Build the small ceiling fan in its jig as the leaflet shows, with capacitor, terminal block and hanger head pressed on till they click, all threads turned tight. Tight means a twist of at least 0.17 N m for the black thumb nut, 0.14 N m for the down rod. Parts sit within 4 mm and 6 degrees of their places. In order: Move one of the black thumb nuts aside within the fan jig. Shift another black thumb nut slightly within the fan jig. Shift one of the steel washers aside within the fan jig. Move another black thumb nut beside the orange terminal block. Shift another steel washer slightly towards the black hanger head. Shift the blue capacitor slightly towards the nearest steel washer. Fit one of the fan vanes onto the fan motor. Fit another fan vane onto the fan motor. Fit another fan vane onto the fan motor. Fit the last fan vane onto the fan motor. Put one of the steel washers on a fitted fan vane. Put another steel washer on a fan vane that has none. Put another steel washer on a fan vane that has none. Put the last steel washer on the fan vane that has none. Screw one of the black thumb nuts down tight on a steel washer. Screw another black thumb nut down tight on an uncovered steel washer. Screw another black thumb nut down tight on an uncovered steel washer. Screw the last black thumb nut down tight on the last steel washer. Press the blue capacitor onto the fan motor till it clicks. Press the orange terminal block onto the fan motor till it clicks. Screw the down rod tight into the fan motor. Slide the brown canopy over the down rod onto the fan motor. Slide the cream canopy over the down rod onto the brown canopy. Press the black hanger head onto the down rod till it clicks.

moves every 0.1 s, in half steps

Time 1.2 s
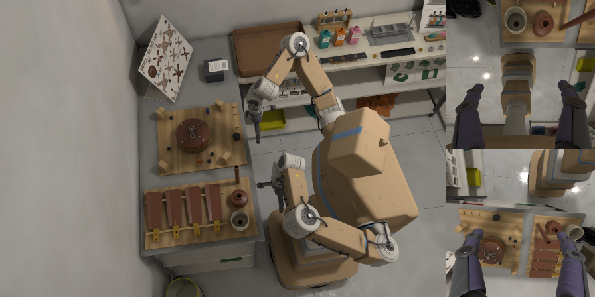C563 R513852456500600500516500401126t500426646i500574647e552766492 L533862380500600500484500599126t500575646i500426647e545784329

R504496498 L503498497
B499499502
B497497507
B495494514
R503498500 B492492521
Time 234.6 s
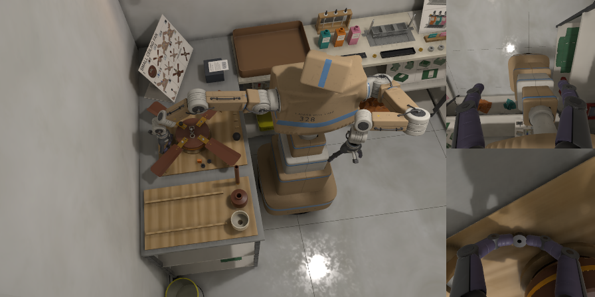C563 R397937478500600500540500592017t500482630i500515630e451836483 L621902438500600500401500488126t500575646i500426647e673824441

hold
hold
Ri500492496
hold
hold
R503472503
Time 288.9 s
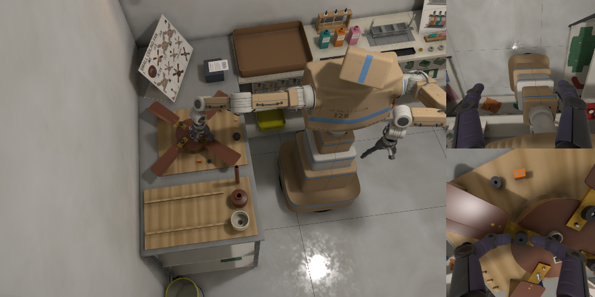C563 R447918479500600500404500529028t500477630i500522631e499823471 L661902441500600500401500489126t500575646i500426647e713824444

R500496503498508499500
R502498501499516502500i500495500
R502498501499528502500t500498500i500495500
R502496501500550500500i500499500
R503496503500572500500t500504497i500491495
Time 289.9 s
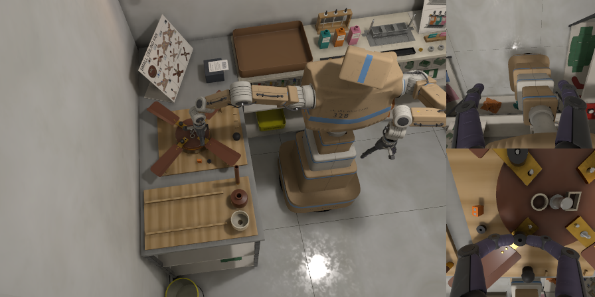C563 R447918479500600499505501600017t500482629i500516630e500818478 L661902441500600500401500489126t500575646i500426647e713824444

R502496501500618500500i500476485e498494517
R502496501500618500500t500515491
R502496501500620500500
R502496501500618500500
R502496501500618500500
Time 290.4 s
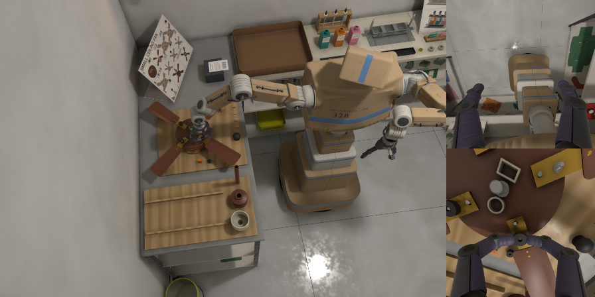C563 R447918479500600500591500540016t500483630i500516630e500816485 L661902441500600500401500489126t500575646i500426647e713824444

R502496501500618500500
R500496503500618500500
R500496503500618500500
R500496503500616500500
R500496503500618500500
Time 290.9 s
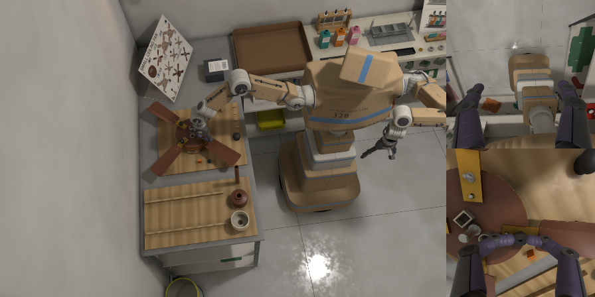C563 R447918479500600500578500437016t500483630i500516631e498817492 L661902441500600500401500489126t500575646i500426647e713824444

R502496504500618500500
R502498504500618500500
R502498504500618500500e492516512
R502496504500618500500
R503496503500620500500
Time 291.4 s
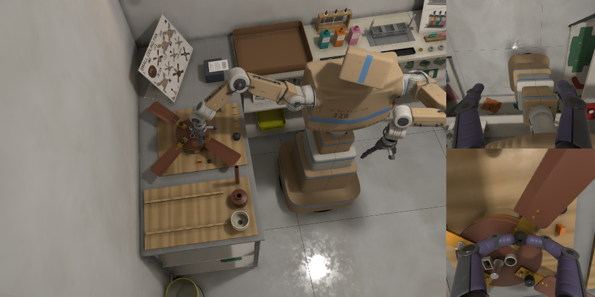C563 R447918479500600500478500402016t500483630i500516631e497820498 L661902441500600500401500489126t500575646i500426647e713825444

R503498503500618500500
R503498503498616499500
R503496503498618499500
R503498503501620498500
R503498503501618498500
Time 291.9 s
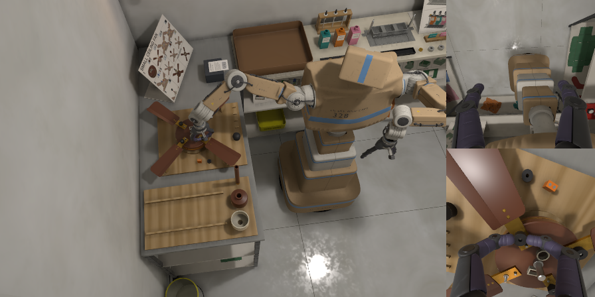C563 R447918479500600500403500475016t500483630i500516631e494826503 L661902441500600500401500489126t500575646i500426647e713824444

R503498503500612500500
R503496503500586500500
R503496503500554500500
R503496503500526500500
Rt500511494i500480488
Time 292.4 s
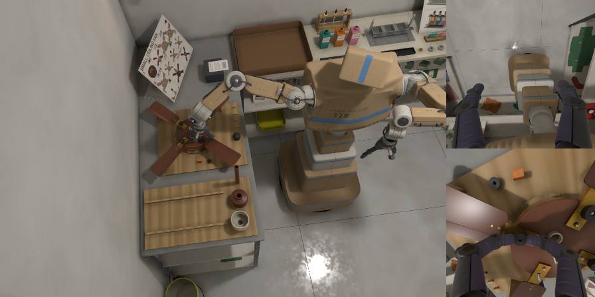C563 R447918479500600500405500531016t500483630i500516631e493830505 L661902441500600500401500489126t500575646i500426647e713825444

Rt500507496i500486492
Rt500506497i500488494
Rt500505497i500490495
Rt500502499i500496498
R504496501497496500500t500499500i500501500
R504494501497488500500t500497500i500503500
R503494503500474500500t500495500i500504500
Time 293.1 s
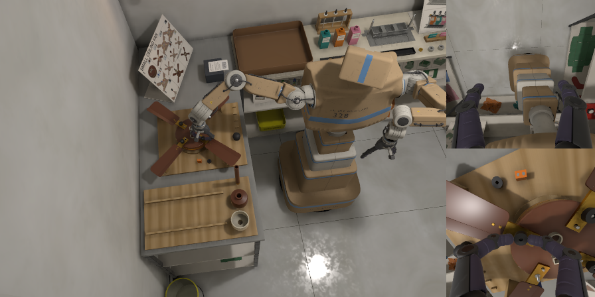C563 R447918479500600500403500524022t500480630i500519631e493830505 L661902441500600500401500489126t500575646i500426647e713825444

R502494501500452500500i500505499e503484487
R502496501500430500500
R502496504500406500500i500502500
R500498503499390502500
R502496501499384502500
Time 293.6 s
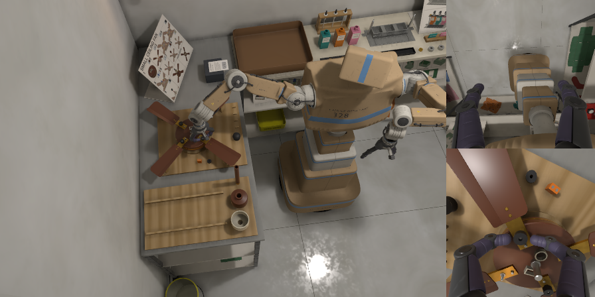C563 R447918479500600500415500447029t500477630i500523631e494825502 L661902441500600500401500489126t500575646i500426647e713824444

R503496503499380502500
R503496503500382500500
R502496501500384500500
R502496501500382500500
R502496504499382502500
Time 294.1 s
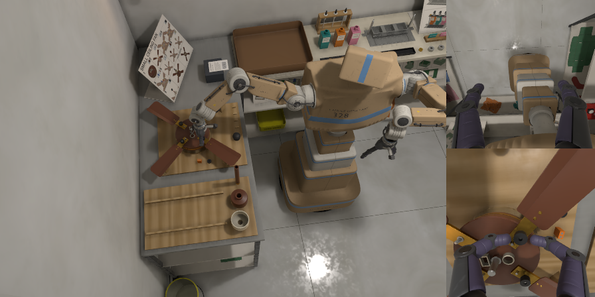C563 R447917479500600500510500400029t500477630i500523631e497820498 L661902441500600500401500489126t500575646i500426647e713824444

R503498503497384500500e508486473
R503498503500384500500
R502496501500382500500
R502496501500382500500
R500496503499382502500
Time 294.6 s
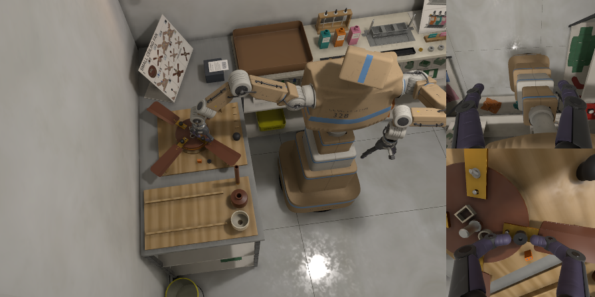C563 R447918479500600500593500463029t500477630i500523631e499816491 L661902441500600500401500489126t500575646i500426647e713824444

R502496504499382502500
R503496503500382500500
R503496503500380500500
R502496501497384500500
R500496503497382500500
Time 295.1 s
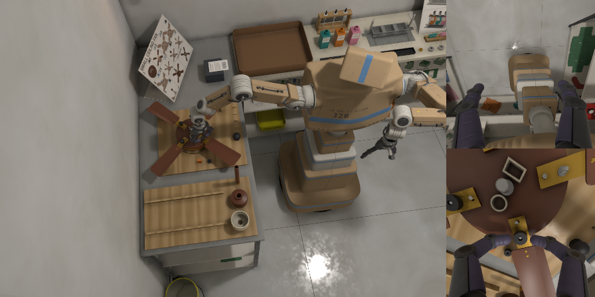C563 R447917479500600500576500565029t500477630i500523631e500816484 L661902441500600500401500489126t500575646i500426647e713824444

R500496503500382500500
R503498503500380500500
R503498503499382502500
R500496503499384502500
R502496501500382500500
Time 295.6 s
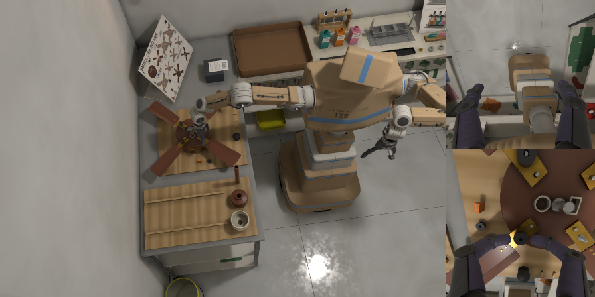C563 R447917479500600500476500597029t500477630i500523631e500818477 L661902441500600500401500489126t500575646i500426647e713824444

R503498503500382500500
R502498504498382499500
R503498503498388499500
R502500501500410500500
R502500501500440500500
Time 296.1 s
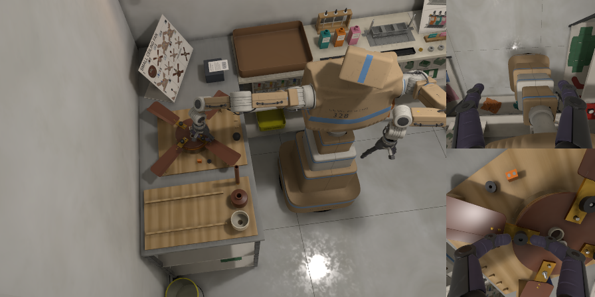C563 R447918479500600501407500536029t500477630i500523631e499822472 L661902441500600500401500489126t500575646i500426647e713824444

R503498503498470499500
hold
R500498503499500502500
hold
R502496501
Rt500506500i500495500
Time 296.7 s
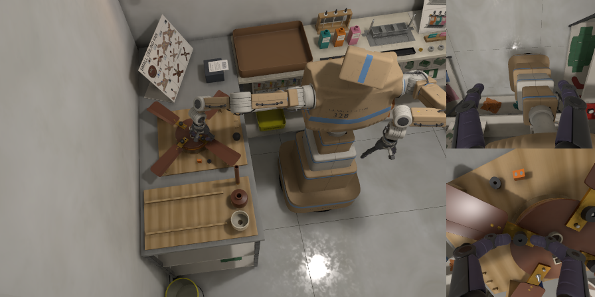C563 R447918479500600500404500529029t500477630i500523631e499823471 L661902441500600500401500489126t500575646i500426647e713824444

R503496503500504500500
R503496503500508500500i500495500
R503496503500516500500t500498500i500495500
R502496501500526500500i500499499
R502498501500548500500t500504497i500490495
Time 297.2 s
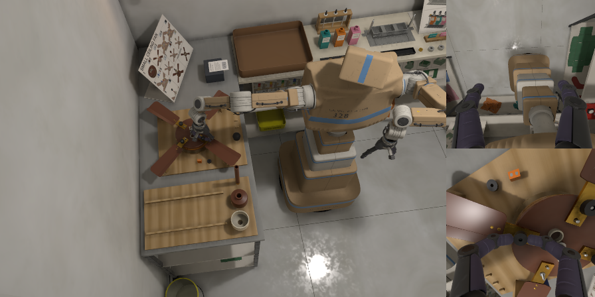C563 R447918479500600500408500540021t500480630i500518631e499823472 L661902441500600500401500489126t500575646i500426647e713824444

R503498503500572500500t500511494i500482489
R503496503500596500500t500515491i500477485
R503496503500612500500
R503494503500618500500t500515492i500476485e500490516
R503494503500618500500
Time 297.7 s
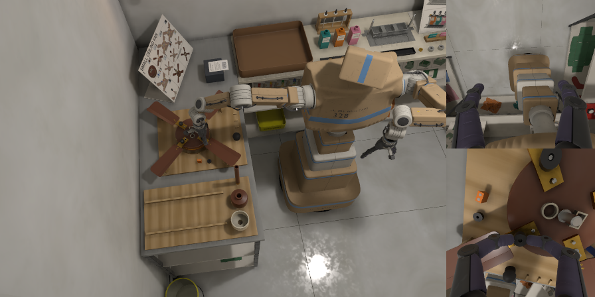C563 R447918479501600500473500596017t500482629i500516630e499819476 L661902441500600500401500489126t500575646i500426647e713824444

R503496503500618500500
R503496503500620500500
R502496501500618500500
R502496501502618501500
R502496501502620501500
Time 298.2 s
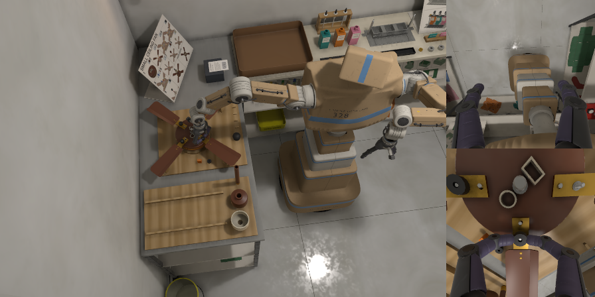C563 R447918479500600500573500568017t500482629i500516631e499816483 L661902441500600500401500489126t500575646i500426647e713824444

R502496501500620500500
R502496501500616500500
R502496501500620500500
R502496501500618500500
R502496501500618500500
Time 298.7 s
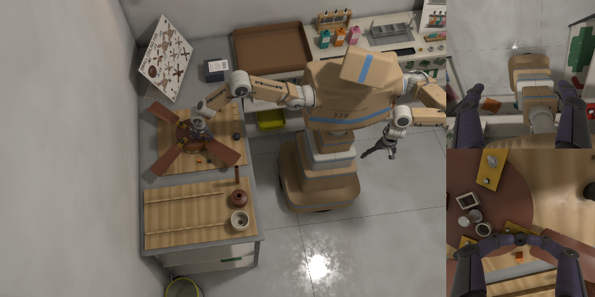C563 R447918479500600500594499466017t500483629i500516631e498816491 L661902441500600500401500489126t500575646i500426647e713824444

R502496501500620500500
R500496503500620500500
R500496503500618500500
R500496503500620500500e494514513
R502496501500618500500
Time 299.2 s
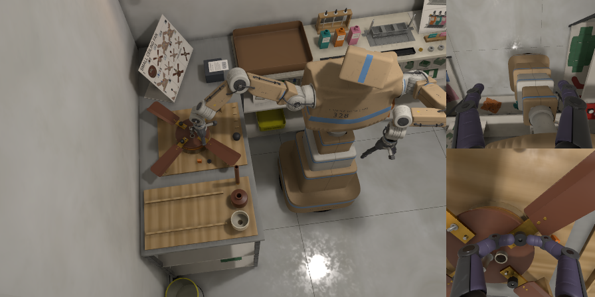C563 R447918479500600499511499401017t500483630i500516631e497819497 L661902441500600500401500489126t500575646i500426647e713824444

R503496503500618500500
R502496504500618500500
R502496504501618498500
R503496503501620498500
R503496503500618500500
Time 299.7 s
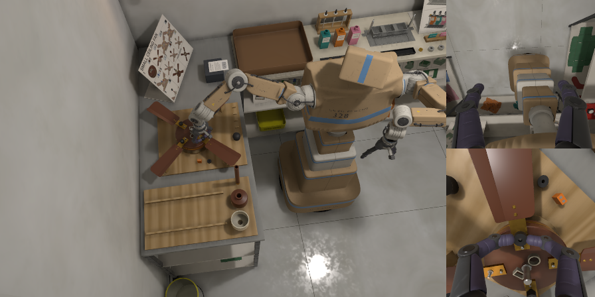C563 R447918479500600500416500445017t500483630i500516631e495825502 L661902441500600500401500489126t500575646i500426647e713824444

R503496503500616500500
R503496503500612500500
R503496503500586500500
R503496503500554500500
R503494503500526500500t500513492i500478485
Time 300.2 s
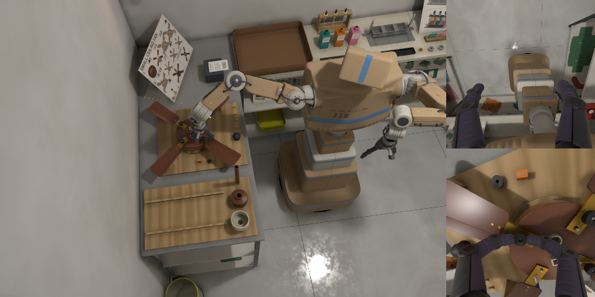C563 R447918479500600500404500527017t500483630i500516631e493830505 L661902441500600500401500489126t500575646i500426647e713824444

Rt500511494i500481488
Rt500510494i500482489
Rt500506497i500488493
Rt500504498i500491495
Rt500502499i500497498
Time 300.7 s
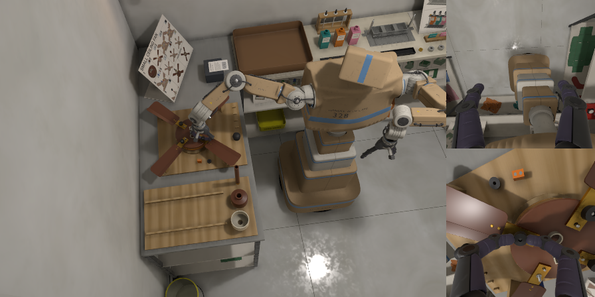C563 R447918479500600500405500530017t500482630i500516631e493830505 L661902441500600500401500489126t500575646i500426647e713824444

R503494503500498500500t500499500i500501500
R503494503500488500500t500497500i500503500
R503492503500474500500t500495500i500504500
R503494503497452500500i500505499
R502496501497428500500t500498500i500503500
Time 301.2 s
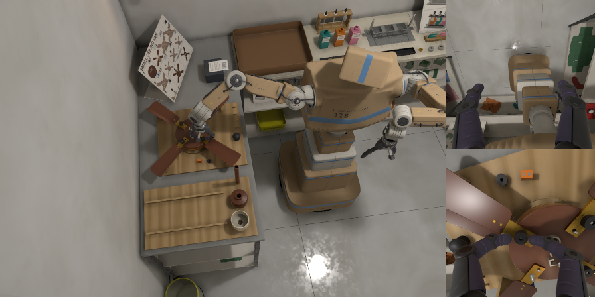C563 R447917479500600500401500510027t500477630i500521631e493829505 L661902441500600500401500489126t500575646i500426647e713824444

R502496501500406500500i500501500e506478481
R502496501500392500500
R503498503500384500500
R503498503499382502500
R502496504499380502500
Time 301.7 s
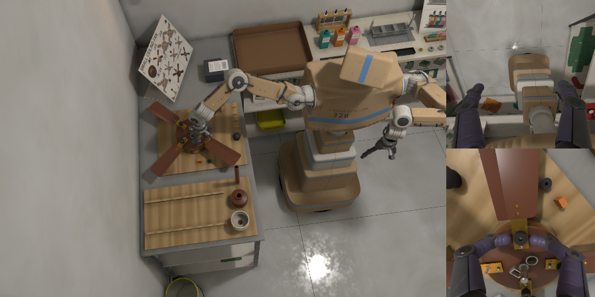C563 R447918479500600500437500422028t500477630i500522631e495823501 L661902441500600500401500489126t500575646i500426647e713824444

R502496501500382500500
R502496501500382500500
R503496503499384502500
R503496503497384500500e508484473
R503496503500384500500
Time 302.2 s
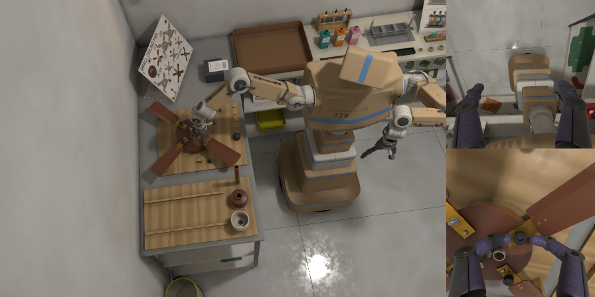C563 R447918479500600500540500409028t500477630i500522631e498818495 L661902441500600500401500489126t500575646i500426647e713824444

R500496503500382500500
R500498503500380500500
R502498501499380502500
R503496503499382502500
R503494503500384500500
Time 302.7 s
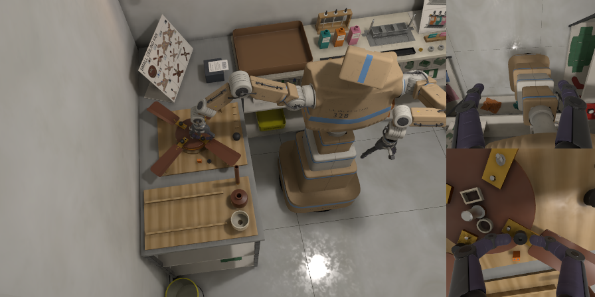C563 R447918479500600500600500496028t500477630i500522631e499815488 L661902441500600500401500489126t500575646i500426647e713824444

R502496504500384500500
R502496501497384500500
R502496501497382500500
R502496501500380500500
R502498504500382500500
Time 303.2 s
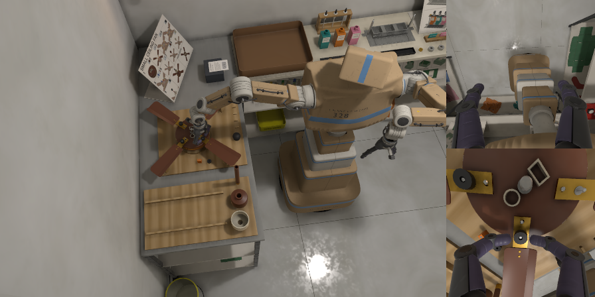C563 R447917479500600500550500587028t500477630i500522631e500816481 L661902441500600500401500489126t500575646i500426647e713824444

R503498503499382502500
R502496504499382502500
R500496503500382500500
R502498501500382500500
R502498501498382499500
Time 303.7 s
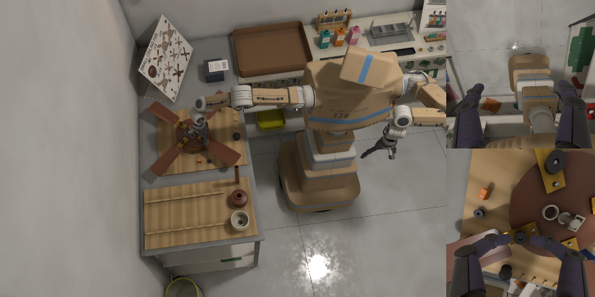C563 R447917479500600500446500584028t500477630i500522631e500819475 L661902441500600500401500489126t500575646i500426647e713824444

R503498503498386499500
R502500504500414500500
R503500503500442500500
R502500501498470499500
R502498501
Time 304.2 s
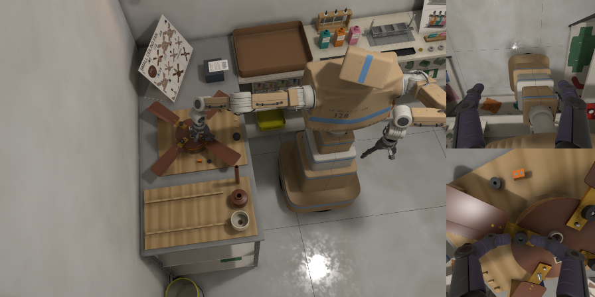C563 R447918479500600500404500529028t500477630i500522631e499823472 L661902441500600500401500489126t500575646i500426647e713824444

R503496503499500502500
R503496503
hold
hold
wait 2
R500498503
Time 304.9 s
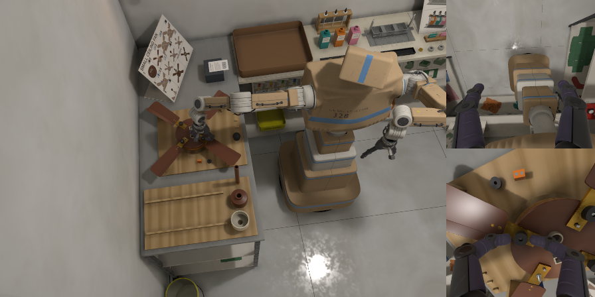C563 R447918479500600500404500529028t500477630i500522631e499823471 L661902441500600500401500489126t500575646i500426647e713824444

hold
hold
hold
R503496503500502500500t500506500i500495500
R503496503500508500500
R502496501500516500500i500495500
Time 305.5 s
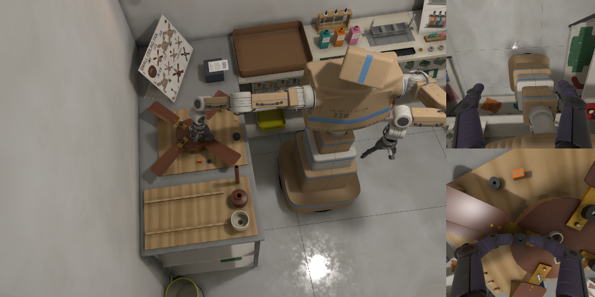C563 R447918479500600500405500532021t500481630i500519631e499823472 L661902441500600500401500489126t500575646i500426647e713824444

R502496501500526500500t500498500i500495500
R502496501500548500500t500503497i500491495
R502496501500572500500t500510493i500483489
R503496503500594500500t500515490i500478484
R503496503500608500500t500514492i500479486
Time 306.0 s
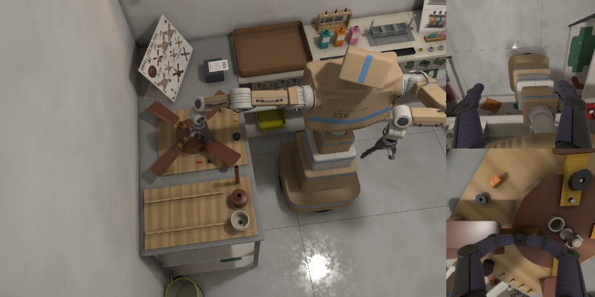C563 R447918479500600500435500576017t500482629i500516630e499821475 L661902441500600500401500489126t500575646i500426647e713824444

R502494501500616500500t500515492i500477486
R502494501500618500500
R502494501502618501500t500515492e500492516
R502496501502620501500
R502496501500620500500
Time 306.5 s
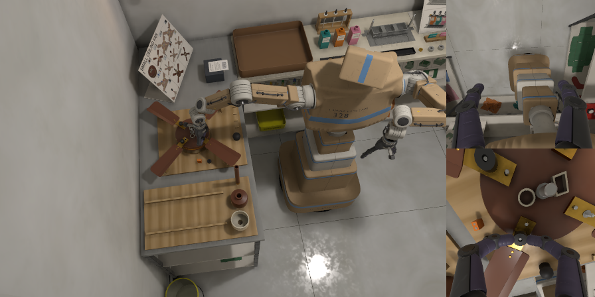C563 R447918479500600500538500593017t500483629i500516630e500817480 L661902441500600500401500489126t500575646i500426647e713824444

R502496501500618500500
R500496503500618500500
R500496503500616500500
R500496503500620500500
R500496503500616500500
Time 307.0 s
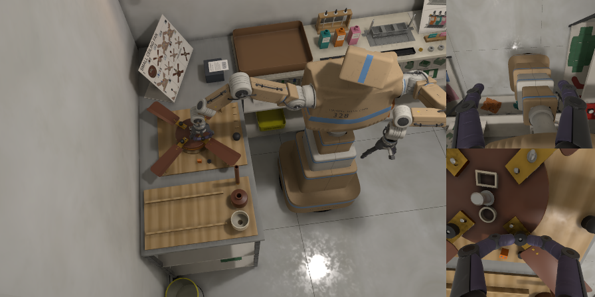C563 R447918479500600500600500509017t500483629i500516631e499816488 L661902441500600500401500489126t500575646i500426647e713824444

R500496503500620500500
R500496503500620500500
R500496503502618501500
R502496504502616501500e494510513
R502496504500618500500
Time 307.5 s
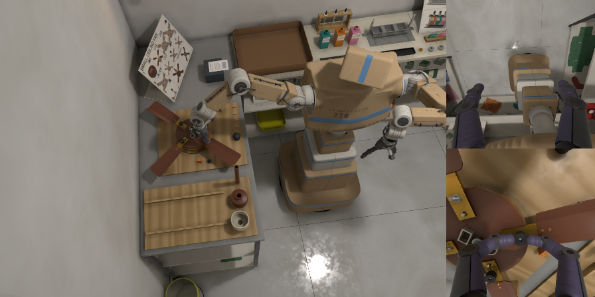C563 R447918479500600500552500415017t500483630i500516631e498818495 L661902441500600500401500489126t500575646i500426647e713824444

R502496504500616500500
R503496503500618500500
R503496503500618500500i500476484
R503496503500616500500
R503494503500618500500
